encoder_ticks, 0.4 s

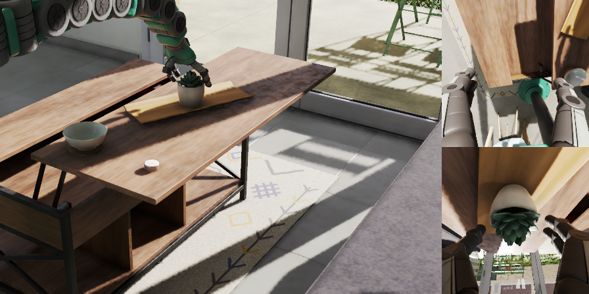R joints 0 29 -3 4 0 15 -89, 982 -156 727, 51 4 -86, -7 100 0, 99, tips 0 -60 146, 12 57 147, -12 56 147. L joints -1 18 0 9 -1 30 79, 756 209 954, 0 0 -100, -20 -98 0, 126, tips 0 75 145, 12 -74 147, -12 -74 147. Camera -512 -1242 1450, 74 48 -46, 55 -83 2
2051,2378,2018,2094,2045,2224,1041,99,0,-60,146,12,57,147,-12,56,147,2036,2248,2053,2154,2042,2389,2946,126,0,75,145,12,-74,147,-12,-74,147

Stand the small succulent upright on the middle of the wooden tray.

2060,2334,2011,2123,2060,2228,1041,126,0,-75,146,12,74,146,-12,74,146,2036,2248,2053,2154,2042,2389,2946,126,0,75,145,12,-74,147,-12,-74,147
